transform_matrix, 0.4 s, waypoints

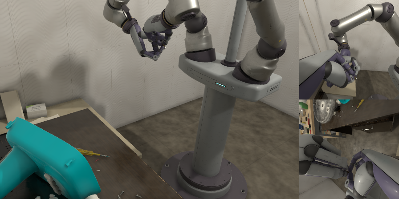R 461 38 1000, -68 74 -4, 41 33 -85, 0, tips 17 42 113, 24 57 115, 6 32 81, -11 28 72. L 488 39 1030, -53 -23 -82, -32 94 -6, 0, tips 17 -42 136, 23 -60 138, 5 -58 138, -11 -28 73. Camera 1171 747 1340, -58 -65 -49, -76 65 5
right matrix: 0.615 0.406 -0.676 0.461 0.592 0.328 0.736 0.038 0.521 -0.853 -0.038 1.000; gripper: 0.000; thumb: 0.017 0.042 0.113; index: 0.024 0.057 0.115; middle: 0.006 0.032 0.081; ring: -0.011 0.028 0.072
left matrix: -0.785 -0.324 -0.527 0.488 -0.233 0.944 -0.233 0.039 0.574 -0.060 -0.817 1.030; gripper: 0.000; thumb: 0.017 -0.042 0.136; index: 0.023 -0.060 0.138; middle: 0.005 -0.058 0.138; ring: -0.011 -0.028 0.073

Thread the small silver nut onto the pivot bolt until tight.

right matrix: 0.615 0.404 -0.677 0.461 0.593 0.329 0.735 0.039 0.520 -0.853 -0.037 1.000; thumb: 0.018 0.045 0.110; index: 0.024 0.055 0.114; middle: 0.005 0.032 0.079; ring: -0.011 0.028 0.071
left matrix: -0.840 -0.084 -0.536 0.487 0.055 0.970 -0.238 0.040 0.539 -0.229 -0.810 1.030; thumb: 0.017 -0.047 0.135; index: 0.023 -0.057 0.137; middle: 0.005 -0.057 0.137
